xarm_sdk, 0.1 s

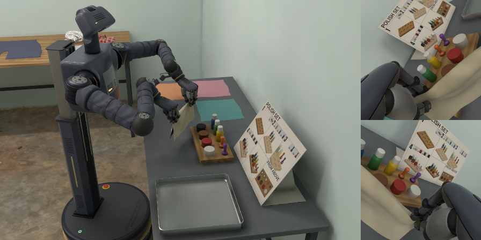R 431 -29 167, 17 -5 -99, 98 -11 17, 0, tips 12 40 123, 24 46 124, 5 53 123, -10 43 56, -22 42 51. L 483 163 165, 16 -5 -99, -90 41 -17, 0, tips 17 -35 124, 24 -49 125, 7 -48 126, -10 -43 56, -22 -42 51. Base. Camera 796 -1530 1070, -18 84 -50, 98 21 -1
right.set_servo_cartesian([431.0, -28.5, 166.8, 170.2, 1.5, 83.5])
right.set_gripper_position(0)
right.move_thumb(11.8, 39.5, 122.7)
right.move_index(23.9, 45.6, 124.2)
right.move_middle(5.0, 52.9, 123.3)
right.move_ring(-9.7, 42.8, 56.2)
right.move_little(-21.9, 41.6, 50.8)
left.set_servo_cartesian([483.4, 162.7, 165.0, -170.4, 1.3, -114.2])
left.set_gripper_position(0)
left.move_thumb(16.8, -34.8, 124.2)
left.move_index(24.4, -49.3, 125.2)
left.move_middle(7.4, -47.8, 125.8)
left.move_ring(-10.1, -43.0, 55.8)
left.move_little(-22.0, -42.2, 50.7)
base.move(0.0, 0.0, 0.0)

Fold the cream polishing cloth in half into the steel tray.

right.set_servo_cartesian([430.6, -28.7, 167.0, 170.1, 1.5, 83.5])
right.move_thumb(20.8, 77.4, 100.8)
right.move_index(15.5, 27.0, 113.4)
right.move_middle(5.0, 36.6, 113.6)
right.move_ring(-10.7, 42.5, 55.7)
right.move_little(-21.5, 41.4, 51.0)
left.set_servo_cartesian([483.1, 162.8, 165.3, -170.4, 1.4, -114.2])
left.move_thumb(16.8, -53.4, 117.8)
left.move_index(21.3, -40.5, 121.3)
left.move_middle(5.0, -38.6, 120.4)
left.move_ring(-10.2, -42.7, 55.8)
left.move_little(-21.4, -41.3, 51.3)
base.move(0.0, 0.0, -7.1)
